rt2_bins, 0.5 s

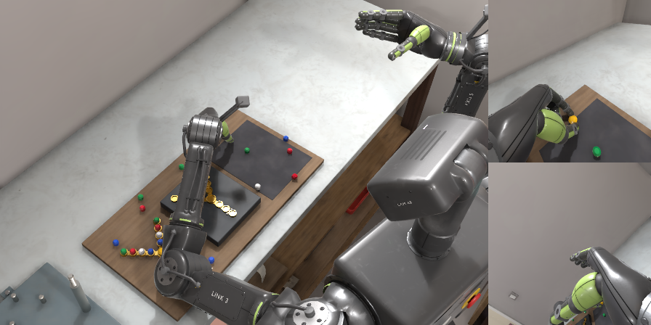R 368 -256 358, 30 95 6, 95 -30 7, 96, tips 15 -12 123, 21 106 124, 4 106 125, -13 107 122, -28 104 102. L 590 -41 29, -9 -45 -89, -98 19 1, 5, tips 16 -33 124, 16 -61 125, 6 -44 68, -10 -40 60, -21 -40 54. Camera -157 536 1093, 48 -41 -78, -65 -76 0

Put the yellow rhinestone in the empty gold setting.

0 128 128 128 128 128 128 0 128 128 128 128 128 128 128 128 128 128 128 128 128 128 128 93 180 160 128 127 56 255 128 130 129 127 126 129 128 128 128 128 127 129 128 127 128
